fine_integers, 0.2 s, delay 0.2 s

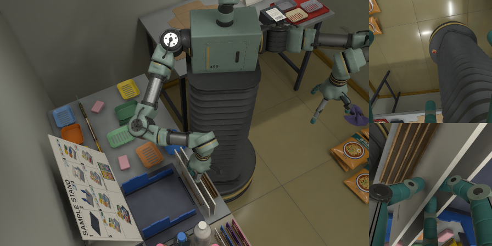R 469 -137 103, 8 -17 -98, 43 -88 19, 18, tips 0 -17 147, 15 8 146, -15 8 147. L 344 361 378, 0 0 -100, 72 -70 -1, 142, tips 0 82 147, 71 -41 147, -71 -41 147. Base. Camera 1125 -155 1419, -58 -2 -82, 3 100 -4
46903,-13720,10275,28819,6581,634,1803,0,-1711,14684,1471,807,14629,-1509,816,14694,34358,36090,37753,-28885,-12228,43,14210,0,8200,14657,7110,-4104,14652,-7109,-4102,14653,0,0,0

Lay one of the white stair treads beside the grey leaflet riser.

46957,-13793,10234,28823,6594,642,0,0,-1111,14684,916,534,14651,-752,437,14619,34380,36056,37757,-28877,-12224,43,14210,0,8202,14656,7110,-4105,14652,-7111,-4103,14652,-1,0,0
